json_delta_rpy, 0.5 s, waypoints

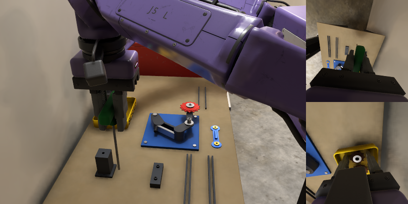R 594 -137 16, 0 0 -100, 98 -17 0, 55. L 543 192 232, 0 0 -100, 98 -18 0, 21. Base. Camera 479 593 506, -2 -86 -51, -100 4 -3

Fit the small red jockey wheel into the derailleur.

{"right": {"position": {"x": -1.4, "y": -12.8, "z": 50.1}, "rotation": {"roll": 0.0, "pitch": 0.0, "yaw": -7.4}}, "left": {"position": {"x": -0.2, "y": 0.1, "z": 0.5}, "grip": 0.00}, "base": {"forward": -0.2, "left": 0.0, "turn_left": 0.0}}
